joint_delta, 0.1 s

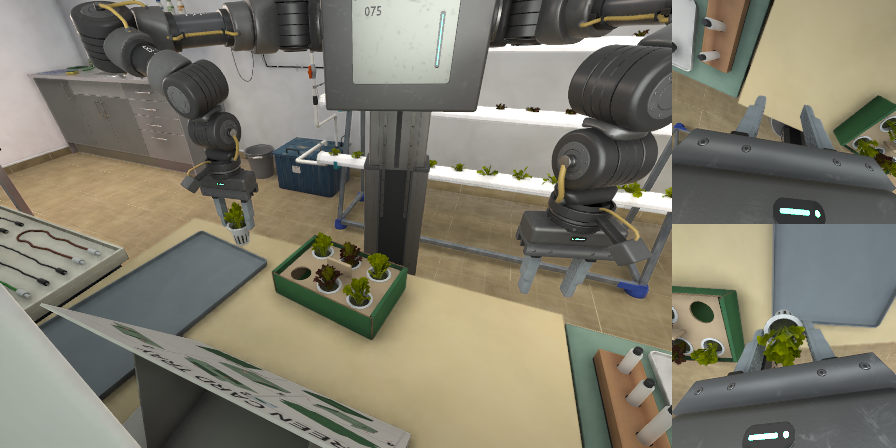R joints 93 52 -114 128 -72 -12 -12, 385 -332 147, 0 0 -100, -8 -100 0, 52. L joints 96 33 -113 102 -71 1 -19, 514 254 170, 0 1 -100, 4 -100 -1, 50. Torso joints 826. Base. Camera 926 27 533, -81 -20 -55, -21 98 -4

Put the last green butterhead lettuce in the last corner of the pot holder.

R535401502505498535529498 L509502503506494508503500 T491 B500500500
